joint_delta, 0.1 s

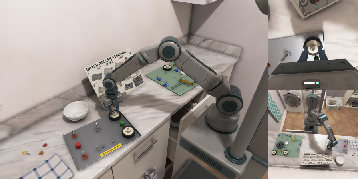R joints -28 47 9 82 -9 52 55, 561 331 59, 0 0 -100, -26 -97 0, 34. Torso joints 605. Base. Camera -138 802 821, 60 -55 -59, -70 -72 -4

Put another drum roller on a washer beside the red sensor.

R525465500522502511476500 B500500500
